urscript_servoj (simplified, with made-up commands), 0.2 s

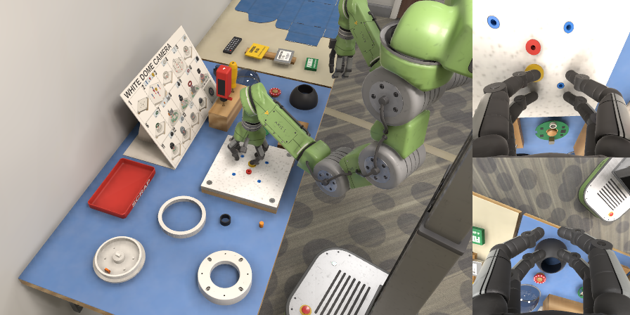R joints 31 -11 43 85 110 160 -51, 402 -387 130, 0 1 -100, -64 77 1, 17, tips 18 -17 147, 18 17 146, -18 16 146, -18 -16 146. L joints -14 -10 36 77 42 -120 -108, 476 90 50, 10 -6 -99, 95 30 8, 34, tips 18 27 147, 18 -23 146, -18 -28 146, -18 27 147. Torso joints 829. Base. Camera -27 900 1042, 38 -57 -72, -82 -57 2
right: servoj([0.5335, -0.1984, 0.7545, 1.4831, 1.9146, 2.7940, -0.8848])
right: rq_move(220)
right: set_thumb([0.018, -0.017, 0.147])
right: set_index([0.018, 0.017, 0.146])
right: set_middle([-0.018, 0.016, 0.146])
right: set_ring([-0.018, -0.016, 0.146])
left: servoj([-0.2453, -0.1741, 0.6306, 1.3471, 0.7414, -2.0874, -1.8800])
left: rq_move(186)
left: set_thumb([0.018, 0.027, 0.147])
left: set_index([0.018, -0.023, 0.146])
left: set_middle([-0.018, -0.028, 0.146])
left: set_ring([-0.018, 0.027, 0.147])
set_torso([0.829])
set_base([0.000, 0.000, 0.0000])

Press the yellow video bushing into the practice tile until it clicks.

right: servoj([0.5332, -0.2004, 0.7611, 1.4797, 1.9106, 2.7983, -0.8885])
right: rq_move(219)
left: servoj([-0.2441, -0.2003, 0.6474, 1.3709, 0.7443, -2.1000, -1.8701])
left: rq_move(125)
left: set_thumb([0.018, 0.035, 0.147])
left: set_index([0.018, -0.052, 0.148])
left: set_middle([-0.018, -0.036, 0.147])
left: set_ring([-0.018, 0.035, 0.147])
set_base([0.000, 0.000, -0.0002])
